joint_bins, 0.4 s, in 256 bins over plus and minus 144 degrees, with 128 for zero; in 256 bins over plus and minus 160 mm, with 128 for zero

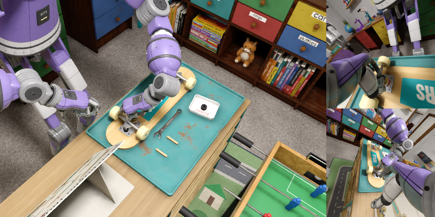R joints 98 72 -109 134 56 -35 12, 333 -148 176, 0 -1 -100, 50 87 -1, 74, tips 14 2 124, 24 91 126, 7 92 125, -10 40 66. L joints 78 18 -80 64 99 -79 -101, 424 19 65, 0 -1 -100, 76 65 0, 2, tips 18 -34 106, 19 -57 108, 7 -45 63, -10 -43 56. Torso joints 468. Base. Camera 827 -478 967, -30 53 -79, 80 59 9

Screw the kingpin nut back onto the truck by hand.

128 128 128 128 128 128 128 199 128 128 128 128 128 128 128 128 128 128 128 128 134 115 115 117 125 114 94 2 128 128 128 128 128 128 128 128 128 128 128 128 127 128 128 128
